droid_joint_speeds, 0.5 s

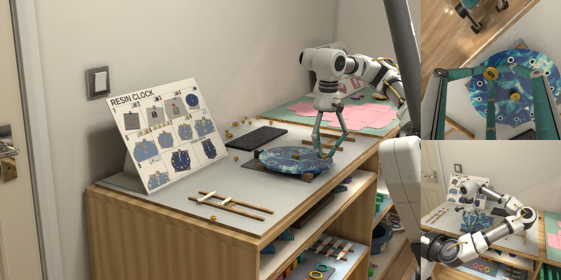R joints 133 49 -84 123 -64 101 -125, 413 -129 909, 0 -1 -100, 92 39 0, 24, tips 0 -18 198, 16 10 199, -16 10 199. Torso joints 125. Base. Camera -227 1236 1418, 60 -74 -30, -78 -63 0

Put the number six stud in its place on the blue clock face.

[0.00, 0.00, 0.00, 0.00, 0.00, 0.00, 0.00, 0.95, 0.000, 0.000, 0.000, 0.002, -0.001, 0.001, 0.000, 0.000, 0.000, 0.000, 0.000, 0.000, 0.000]
